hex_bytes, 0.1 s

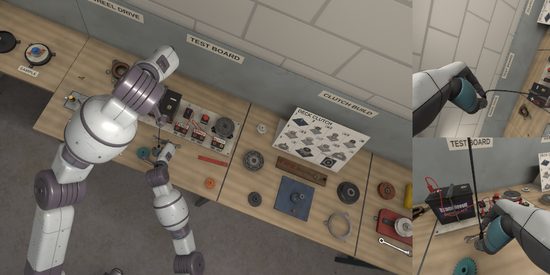R -24 1476 417, -37 81 45, 77 0 64, 16, tips 21 33 154, 23 83 155, 9 54 93. L -47 749 452, -37 81 45, -68 9 -73, 0, tips 23 -42 153, 26 -69 155, 9 -56 78. Base. Camera 1585, 14 94 30, 99 -15 0

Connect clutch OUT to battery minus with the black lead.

800800800800800800DD8800800800800800800800800800800800800800800800FFF800800800800800800800800800800800800
